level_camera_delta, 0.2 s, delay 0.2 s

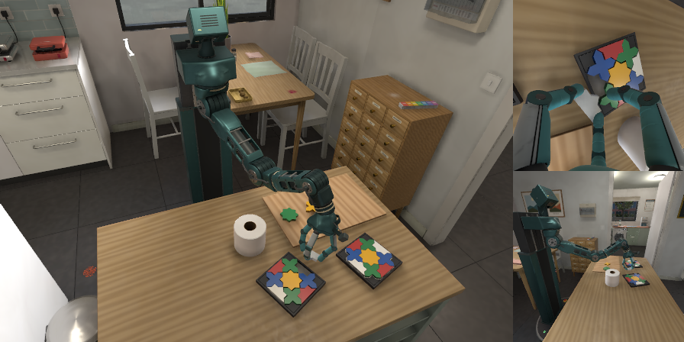R 196 836 600, -28 88 -38, -96 -24 14, 46, tips 0 -35 152, 20 12 149, -32 18 152. Base. Camera 908, 2 64 77, 100 -3 0

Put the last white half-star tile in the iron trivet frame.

R473510476500520500485t500508498i500500500m511494497 B500500500
